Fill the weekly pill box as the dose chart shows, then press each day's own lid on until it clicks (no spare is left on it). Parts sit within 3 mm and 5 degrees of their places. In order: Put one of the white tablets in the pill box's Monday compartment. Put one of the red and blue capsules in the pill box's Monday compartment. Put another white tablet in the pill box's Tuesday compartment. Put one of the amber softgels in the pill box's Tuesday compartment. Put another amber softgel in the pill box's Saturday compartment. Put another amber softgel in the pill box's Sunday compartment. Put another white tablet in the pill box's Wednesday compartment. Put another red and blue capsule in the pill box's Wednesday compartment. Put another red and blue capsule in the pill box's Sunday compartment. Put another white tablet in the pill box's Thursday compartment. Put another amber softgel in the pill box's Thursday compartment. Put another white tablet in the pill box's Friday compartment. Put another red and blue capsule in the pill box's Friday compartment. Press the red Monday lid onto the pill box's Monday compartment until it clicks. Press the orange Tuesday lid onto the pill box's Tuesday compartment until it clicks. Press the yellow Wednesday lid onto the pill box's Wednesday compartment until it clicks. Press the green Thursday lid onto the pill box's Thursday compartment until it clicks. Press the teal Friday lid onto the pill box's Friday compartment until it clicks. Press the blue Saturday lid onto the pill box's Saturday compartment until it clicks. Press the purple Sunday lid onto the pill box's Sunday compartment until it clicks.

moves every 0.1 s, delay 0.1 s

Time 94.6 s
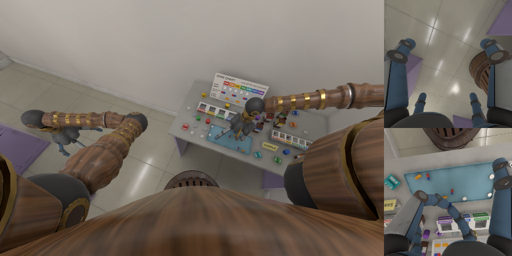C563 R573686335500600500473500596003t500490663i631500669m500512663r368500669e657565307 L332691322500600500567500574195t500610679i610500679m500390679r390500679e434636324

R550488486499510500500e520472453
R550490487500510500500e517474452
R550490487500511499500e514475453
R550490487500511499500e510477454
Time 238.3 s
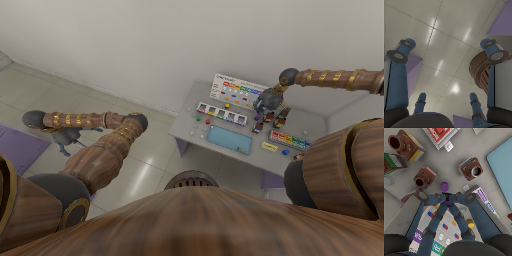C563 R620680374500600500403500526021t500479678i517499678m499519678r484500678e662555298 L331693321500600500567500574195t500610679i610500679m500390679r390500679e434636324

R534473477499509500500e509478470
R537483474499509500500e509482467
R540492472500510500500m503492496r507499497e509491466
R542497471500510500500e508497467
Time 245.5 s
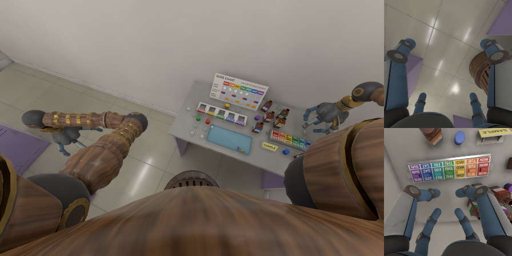C563 R683673343500600499469501595060t500460679i539500679m500540678r460500678e671545256 L331692322500600500567500574195t500610679i610500679m500390679r390500679e434636324

hold
hold
hold
hold
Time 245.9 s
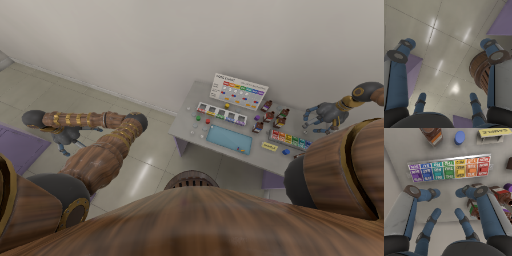C563 R683673343500600499468501595060t500460679i539500679m500540678r460500678e671545256 L331692322500600500567500574195t500610679i610500679m500390679r390500679e434636324

R499499499
hold
hold
hold
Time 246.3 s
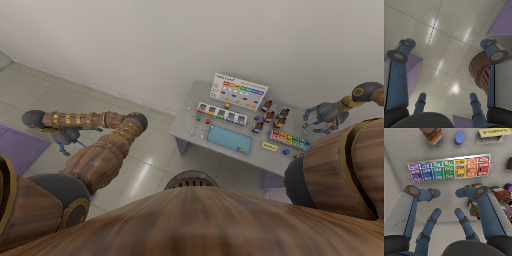C563 R683673343500600500468501595060t500460679i539500679m500540678r460500678e671545256 L331692322500600500567500574195t500610679i610500679m500390679r390500679e434636324

done
